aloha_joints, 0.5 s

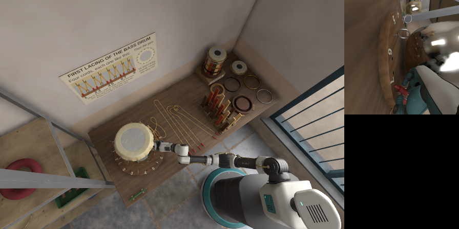R joints 35 14 66 -14 -37 -22, 671 -440 32, 29 -64 -71, 95 28 14, 13, tips 18 27 107, 17 67 108, 6 43 74, -10 40 66, -21 39 60. Torso joints 248. Base. Camera 648 -116 1405, -5 -38 -92, -100 6 3
[0.612, 0.243, 1.153, -0.239, -0.654, -0.390, 0.14, 0.018, 0.027, 0.107, 0.017, 0.067, 0.108, 0.006, 0.043, 0.074, -0.010, 0.040, 0.066, -0.021, 0.039, 0.060, 0.248, 0.000, 0.000, 0.000]

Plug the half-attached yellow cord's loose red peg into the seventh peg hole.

[0.612, 0.243, 1.153, -0.240, -0.654, -0.390, 0.06, 0.018, 0.032, 0.107, 0.018, 0.060, 0.108, 0.006, 0.044, 0.074, -0.010, 0.040, 0.066, -0.021, 0.039, 0.059, 0.248, 0.000, 0.000, 0.000]
